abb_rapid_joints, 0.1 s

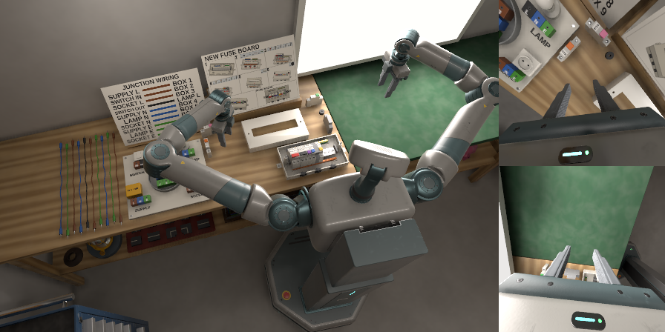R joints 106 54 -86 105 -77 104 -42, 564 -331 238, 0 0 -100, -100 -7 0, 56. L joints 121 60 -124 113 -78 78 107, 532 371 119, -1 -1 -100, 86 -51 0, 56. Torso joints 617. Base. Camera -301 381 1408, 46 -6 -88, -18 -98 -3
T_ROB_R: MoveAbsJ [105.7,54.1,-85.5,104.5,-76.9,104.2,-41.6], vmax, fine, tool0;
T_ROB_R: g_MoveTo 56.2;
T_ROB_L: MoveAbsJ [121.3,59.8,-124.1,113.4,-78.0,78.2,107.3], vmax, fine, tool0;
T_ROB_L: g_MoveTo 55.9;
Set_torso [617.1];
Set_base [0.0,0.0,0.0];

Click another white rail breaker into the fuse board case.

T_ROB_L: MoveAbsJ [120.2,64.7,-123.8,104.3,-79.2,81.4,122.5], vmax, fine, tool0;
